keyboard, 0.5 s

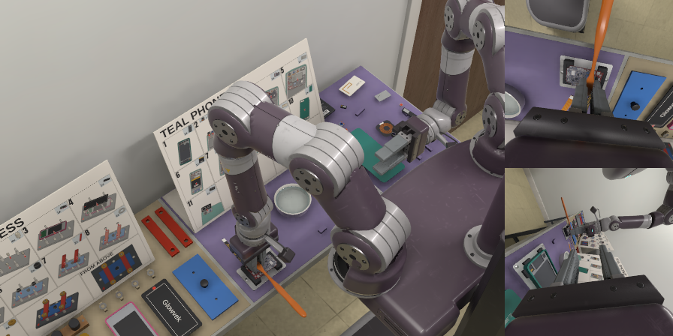R 237 1266 929, -77 1 -64, -1 -100 0, 40. L -50 1365 737, -1 100 1, -77 -1 -63, 12. Base. Camera 1401, -3 81 59, 100 4 0

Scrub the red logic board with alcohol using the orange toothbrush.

L> d14 s7 x12
